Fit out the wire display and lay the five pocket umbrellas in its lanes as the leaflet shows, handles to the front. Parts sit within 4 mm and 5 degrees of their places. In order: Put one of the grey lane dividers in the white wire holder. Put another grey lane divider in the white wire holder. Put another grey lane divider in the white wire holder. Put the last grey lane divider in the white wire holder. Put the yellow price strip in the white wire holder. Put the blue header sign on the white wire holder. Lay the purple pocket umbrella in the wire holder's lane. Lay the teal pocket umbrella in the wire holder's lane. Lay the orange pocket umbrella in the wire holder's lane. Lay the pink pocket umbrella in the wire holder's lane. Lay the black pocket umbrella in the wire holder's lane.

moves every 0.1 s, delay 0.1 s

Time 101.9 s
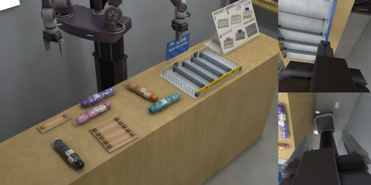C539 R380772678500600501412499547094e380659720 L561781718500600500436500577004e515672716

B450520499
B459516499
B468512500
B481507501
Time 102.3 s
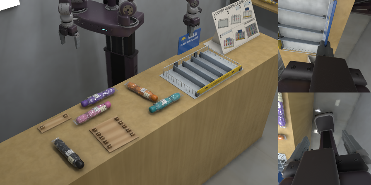C539 R398772693500600501412499548094e397660734 L579781733499600500436500577004e532671730

hold
hold
hold
hold
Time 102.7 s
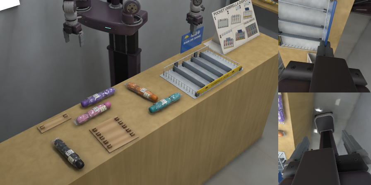C539 R401772696500600501412499547094e401660737 L582780736499600500436500577004e535671733

hold
hold
hold
hold
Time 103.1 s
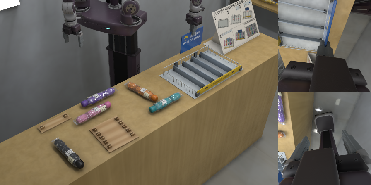C539 R401772695500600501412499547094e401660737 L582781736500600500436500577004e536672734

hold
hold
L490501497499500501500
L482505496498500502500
